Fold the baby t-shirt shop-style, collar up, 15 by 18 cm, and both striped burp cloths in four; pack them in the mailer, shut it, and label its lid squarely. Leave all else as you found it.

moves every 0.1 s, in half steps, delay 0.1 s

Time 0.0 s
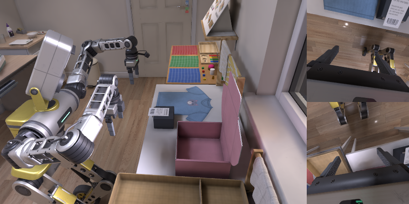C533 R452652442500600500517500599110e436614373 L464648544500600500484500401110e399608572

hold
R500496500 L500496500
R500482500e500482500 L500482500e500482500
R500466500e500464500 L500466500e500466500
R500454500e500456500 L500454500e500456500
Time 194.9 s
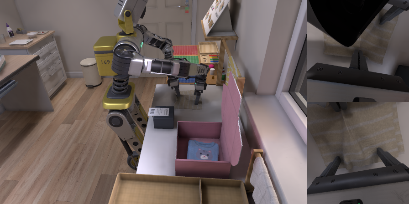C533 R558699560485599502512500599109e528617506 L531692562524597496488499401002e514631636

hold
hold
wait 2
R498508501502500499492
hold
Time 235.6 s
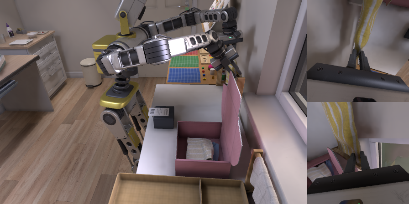C533 R589616479564576492576435491015e501566435 L596615527518598497402518511011e553577591

R500500500501500502497 L501502502500500500497
hold
R500500500500500500497 L501502502
hold
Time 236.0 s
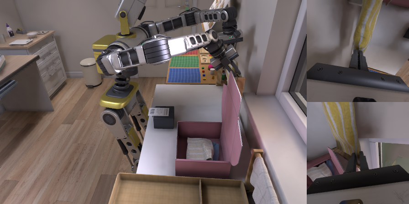C533 R589616479564577493576436491011e501566435 L596615527518598497402518511003e553577591

L500500500500500500497
R500498500
R498498501 L500500500
L500498500500500500507
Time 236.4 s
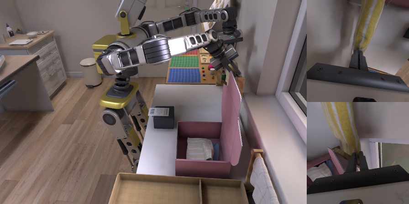C533 R589615479564577493576436491010e501566435 L596615527518598497402518511003e553577591

hold
hold
hold
hold
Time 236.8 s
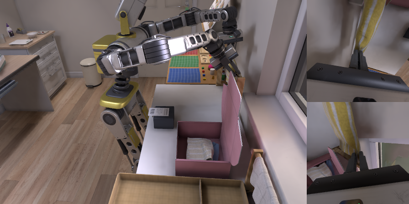C533 R589615479564577493576436491010e500566435 L596615527518598497402518511003e553576591

hold
hold
hold
hold
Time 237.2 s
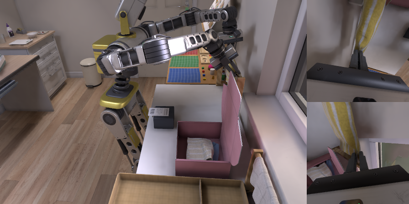C533 R589615479564577493576436491010e500566435 L596615527518598497402518511003e553576591

hold
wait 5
R499498498
hold
R498498501
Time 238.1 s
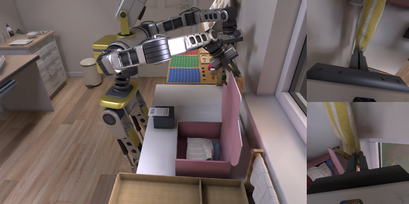C533 R589615479564577493576436491010e500566435 L596615527518598497402518511003e553576591

hold
hold
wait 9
R500500500500500500495 L500500500501500502490
R500500500500500500495
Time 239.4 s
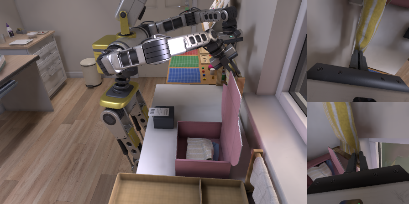C533 R589615479564577493576436491010e500566435 L596615527518598497402518511003e553576591

L500502500500500500500
hold
L500500500
hold
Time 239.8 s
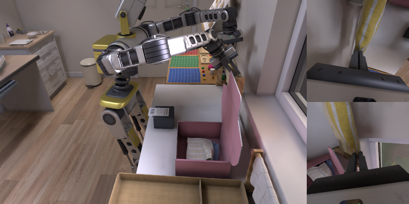C533 R589615479564577493576436491008e500566435 L596615527517598498402517511003e553577590

hold
hold
hold
hold
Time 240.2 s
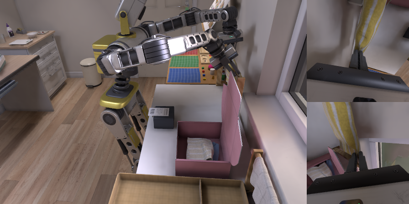C533 R589615479564577493576436491008e500566435 L596615527517598498402517511003e553576590

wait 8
R500496500 L500498500e498492501
R500494500 L500494500
R500490500 L500490500
R500486500 L498488501
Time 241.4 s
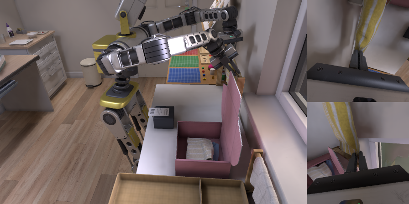C533 R589614479564577493576436491008e500565435 L596614527517598498402517511003e553575590

R501484502 L499486503
R499482503 L499484503
R498482501 L498482501
R500482500 L498482501
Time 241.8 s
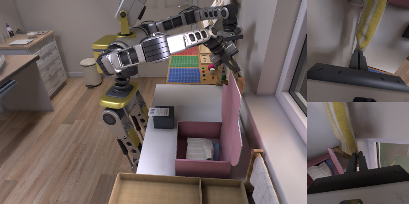C533 R589610480564577493576436491008e500564435 L596611527517599498402517511003e552574590

R500484500 L500484500
R501486502 L500488500
R501490502 L500490500
R500492500 L500492500
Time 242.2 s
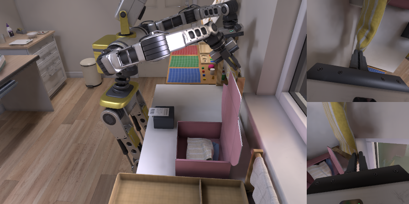C533 R589607480564577493576436491008e499563436 L595607527517599498402517511003e552572590

R500496500
hold
hold
hold
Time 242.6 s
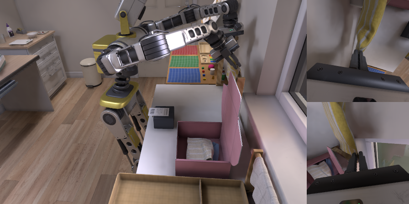C533 R589606480564577493576436491008e499563436 L595607527517599498402517511003e552572589

hold
hold
hold
hold
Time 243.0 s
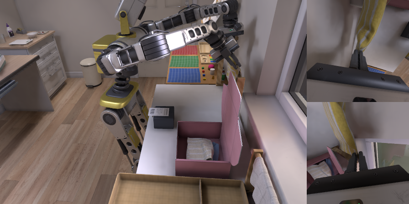C533 R589606480564577493576436491008e499563436 L595607527517598498402517511003e552572589

hold
hold
R500492500 L498492501501500497500
R500484500 L498484501499500494500
R498474501 L499474503498500492500
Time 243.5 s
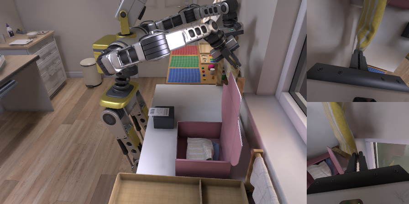C533 R589605480564577493576436491008e499562436 L595606527519598498402519511003e552572589

R499466503e493480508 L497466504499500489500
R497460504 L495458503499500485500
R496456504 L493454504498500483500
R496454504 L491454504498500483500e488474517
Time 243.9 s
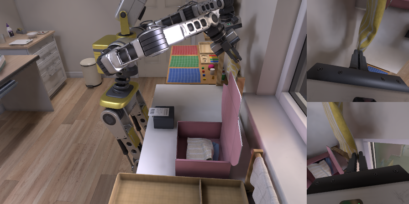C533 R588598480564577493576436491008e498559437 L594598528528596497405528511003e551569592

R496456504 L490456507498500483500e488474520
R492456506500502500500 L488456508498502483500
R488452508 L487454506498502483500
R483452511500502500500 L485452510499502485500
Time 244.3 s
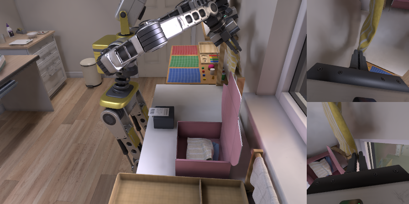C533 R586586482564577492576436490008e497554440 L592586530542591495410542512003e548563596

R479452513500504500500 L481452512499502485500
R476460514500504500500 L482458513497504486500
R472468516500504500500 L483468515497504486500
R471482517500506500500 L481482516498506487500
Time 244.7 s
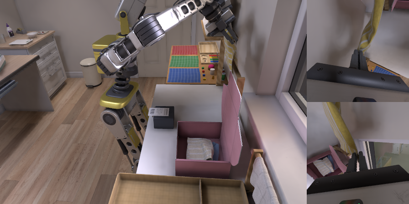C533 R582578484564577491576436489008e495550442 L588578532550586492415551513003e546560600

R468494521499508503500 L478494518499508489500
R463498525499510503500 L478498522499510494500
R459500530502510504500 L479500526498510496500
R461500529502510504500 L481500525500510496500e487506540
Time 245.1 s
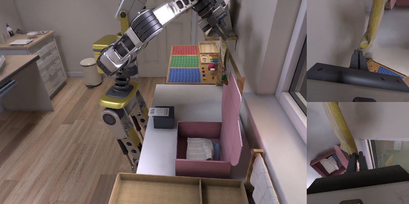C533 R573576490562578486576437483008e493546444 L583576538556582487420557518003e543561609

R464502527500512504500 L484502521500512496500e487504536
R470508524501510506500 L489508519500510500500
R473516522501508506500 L491516518501510502500
R478528518504508507500 L493528513502510504500
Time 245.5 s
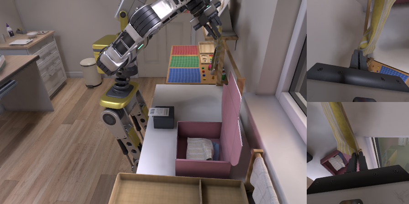C533 R566577495558580483576440477008e492544447 L580577542556581484422558523003e542562615

R479538515504510507500 L494538510502508504500
R484544513502508508500 L496542509502508504500
R487544511501506506500e506502508 L495542507500506504500
R493534508502504504500 L498534505500504504500
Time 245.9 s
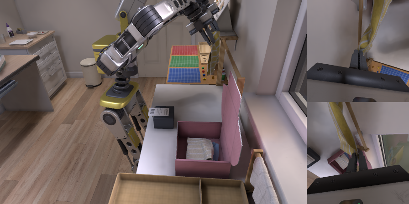C533 R562586499552583480578444471008e494544449 L579586544552583481422556529003e541567620

R494522505501504502500 L499524503501504502500
R498512501501502502500 L500512500
R500504500 L500504500
hold
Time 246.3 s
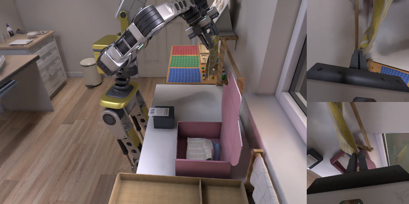C533 R561590499551584480578446469008e495545450 L579590544551584480422555531003e541570622

hold
hold
hold
hold
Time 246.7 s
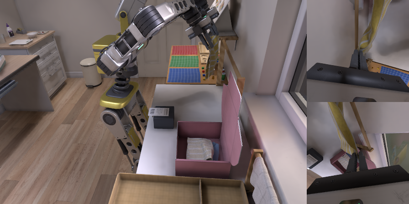C533 R561590499551584480578446469008e495545449 L579590544551584480422555531003e541570622

hold
hold
hold
hold
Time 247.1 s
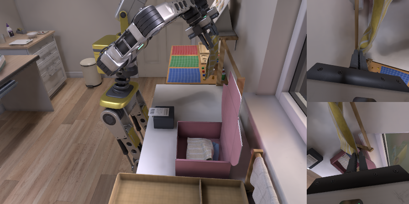C533 R561590499551584480578446469008e495545449 L579590544551584480422555531003e541570622

hold
hold
hold
hold
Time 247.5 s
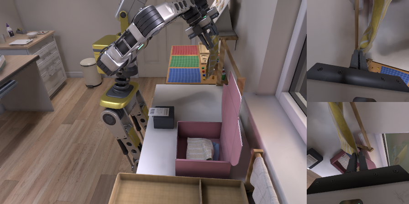C533 R561590499551584480578446469008e495545449 L579590544551584480422555531003e541570622

hold
B500500501
B500500509
B500500525
L499500503 B500500542
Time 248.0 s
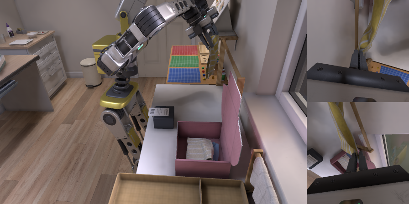C533 R563590503551584482579446472008e498545451 L578590548552584482421555528003e538570625

R500500504 L500500504 B500500554
L500500504 B500500559
B500500556
B500500546
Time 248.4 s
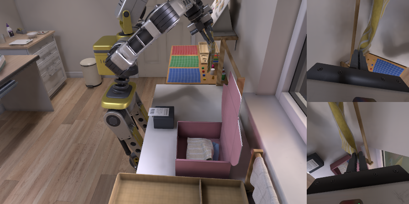C533 R566590521553584490582446484008e508545458 L575590568554584490418555516003e526570636

B500500530
R501500497 L501500497
R500500496 L502500495
hold
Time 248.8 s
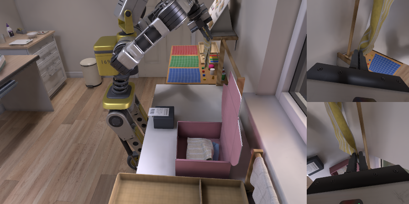C533 R567590529554584494583446490008e516545463 L572590577554584494417555510003e516570642

L500500500
hold
hold
hold
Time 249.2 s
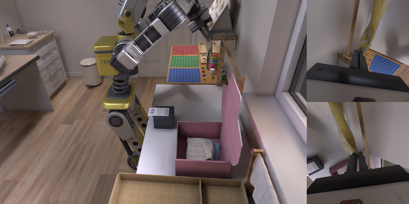C533 R567590529554584494583446490008e515545463 L573590576554584494417555510003e516570642

hold
R501510502 L501510502
R503522501 L503522501
R504536500501500502500 L504536500501500502500
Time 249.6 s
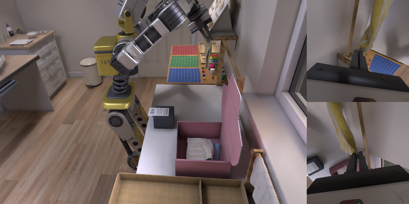C533 R567592529554584494583445490008e516545463 L573592577554584494417555510003e516571642

R505546502 L506544499
R507554501501500502500 L507554501499500503500
R507562501499500503500 L507562501
R507564501499500503500 L507566501499500503500
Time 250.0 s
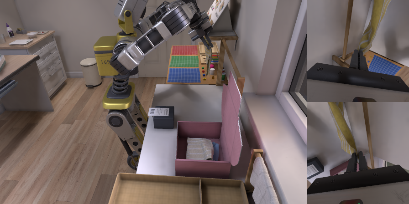C533 R569602529553585494584447490008e519548463 L574602577553585494416553510003e517575643

R505566502 L507566501
R505566502501500502500 L505564502501500502500
R505564502502500504500 L505564502e501516502
R505564502 L507564501499500503500
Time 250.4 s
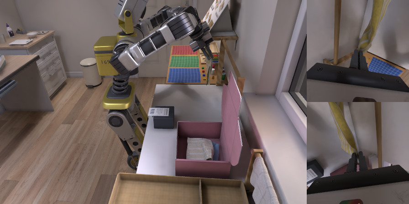C533 R570619529551586494585449490008e524556464 L576619577551586494415552510003e517582645

R506564499e514522511 L505564502
R504564500 L505566502
R505564502 L504566500
R505566502501500502500 L504564500501500502500
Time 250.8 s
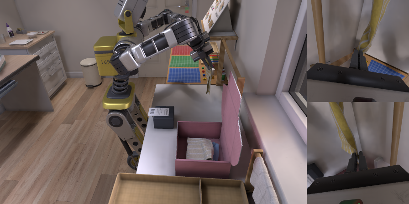C533 R571631529551586494585449490008e527560466 L577632577551586494415551510003e518586646

R504564500 L504564500
R504558500 L504558500
R503548501 L503550501
R502536499498500501500 L503536501
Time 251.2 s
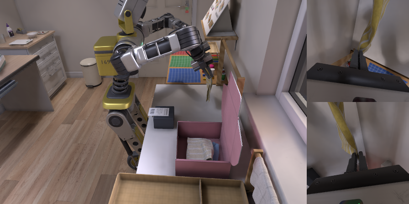C533 R572645529550586494586450490008e530567468 L578645577550586494414550511003e519592645

R502526499 L500524500
L500512500
R500504500
L500500500
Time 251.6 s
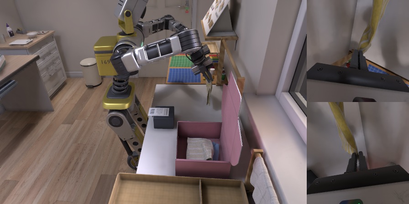C533 R573650529550587494586450490008e532571469 L578650577550586494414550510003e519595645

hold
hold
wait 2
R500506500 L500506500
R500512500 L502514499
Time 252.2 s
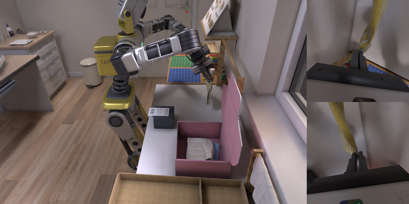C533 R573650529550587494586450490008e532571469 L578650577550586494414550510003e519595645

R500520500 L502522499501498502500
R498526501 L500526500
R495528503 L494526501
R487526502 L486526503e496504504
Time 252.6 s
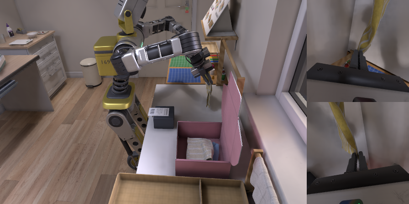C533 R572655530550587494586450490008e533574470 L578655577549587495414550510003e519597644

R475522504503500501500e502504504 L475524504
R464520505 L466518504
R464518505500500500500 L462518505
R463518503 L464516505
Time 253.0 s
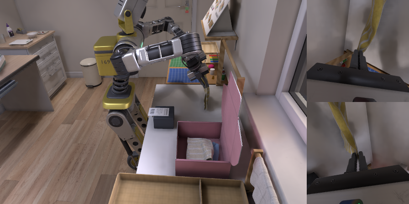C533 R566659530549587495586450489008e533575471 L572660578549587495414550510003e518598646

R463514503 L464514505
R464512505 L464512505
R466512504 L464514505
R468514503 L466516504
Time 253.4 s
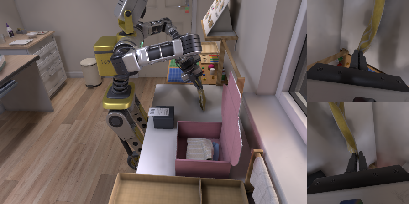C533 R558663531550587495586450490008e534576473 L564662579550587495414550510003e514599648

R469518505 L470518504
R470522504 L472520503
R472524503 L472524503
R475524504 L475526504
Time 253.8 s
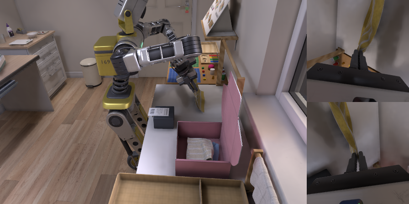C533 R552667532549587494586450490008e535579475 L558667580549587495414550510003e512602650

R475528504e504514516 L475528504
R475530504 L475528504
R475530504 L474530502
R477530503 L476532501
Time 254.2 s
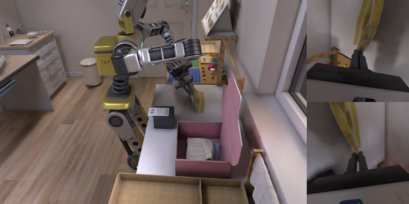C533 R546673533549587494586450490008e535583479 L552673581549587495414550510003e510605651

R476530501 L477530503
R475530504 L477530503
R475530504 L475530504
R477528503 L475528504
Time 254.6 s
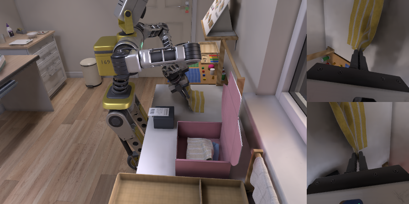C533 R540681533549587494586450490008e536590483 L546681581549587495414550510003e508609651

R475526504 L473526505e494510501
R472526503 L472526503e496510500
R472526503 L474528502e494514501
R472528503 L474528502e493514504
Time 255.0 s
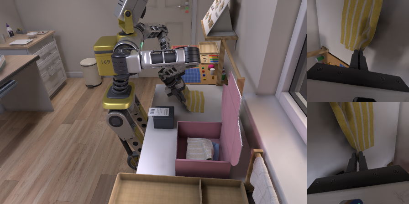C533 R535686534549587494586450490008e536594486 L541686582549587495414550510003e507611651

R475526504 L473526505e492512502
R474526502 L472524503
R472526503 L472526503
R472526503e494536510 L475526504
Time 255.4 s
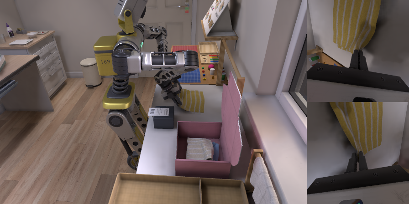C533 R529692534550587494586450489008e535600490 L535692582549587495414550510003e505615651

R477522503e494544496 L477524503
R479520502e493538499 L479520502
R486514503e496520504 L483514502
R490510503 L489510501
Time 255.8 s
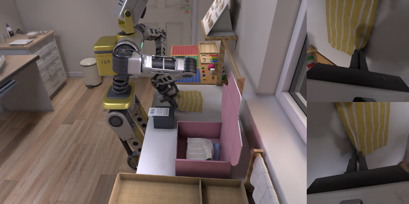C533 R524697535549587494586450490008e534609491 L529697583549587495414550510003e503618651

R494506501
L498502501
hold
hold
R498494501500500500520 L498494501500500500526
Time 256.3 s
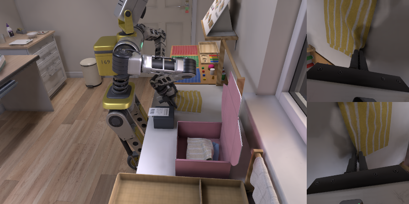C533 R523698535549587494586450490008e533610491 L529698583549587495414550510003e503619651

R497488499 L496488500
R496486500 L496486500
R496486500 L496486500
R494486501 L496486502
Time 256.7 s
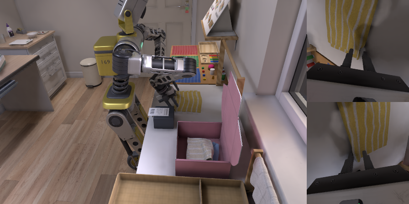C533 R522695535549587494586450490028e534609491 L528695583549587495414550510029e502618652

R496486500 L496486502
R496486502 L496486500
R495486503500500500503 L494486501
R492488502 L494486501
